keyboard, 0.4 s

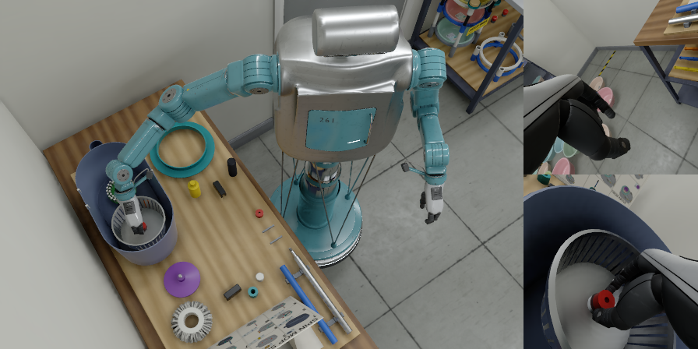R -430 1649 666, 0 100 0, 20 0 -98, 15, tips 15 26 125, 15 69 126, 6 43 74. L 501 1587 677, 0 100 0, -17 0 99, 22, tips 15 -21 124, 15 -72 125, 6 -43 74. Base. Camera 1775, -1 89 46, 100 2 0

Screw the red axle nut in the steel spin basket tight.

R> r1 s1 q1 x14 thumb 1 11 -4 index 2 -9 -3 middle 0 0 -3
